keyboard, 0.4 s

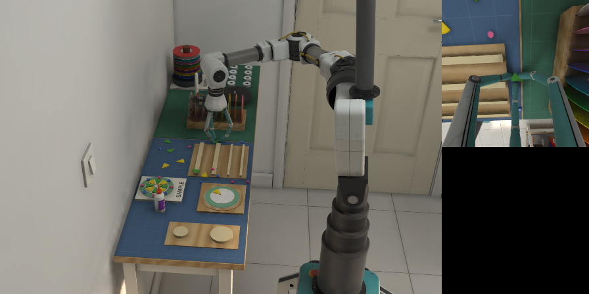R -17 1323 2029, 0 100 0, 61 0 79, 19, tips 0 -16 200, 14 8 200, -14 8 199. Base. Camera 2099, 0 56 83, 100 0 0

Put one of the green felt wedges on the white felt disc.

> f3 x1 thumb 0 3 0 index -2 -2 0 middle 2 -2 0
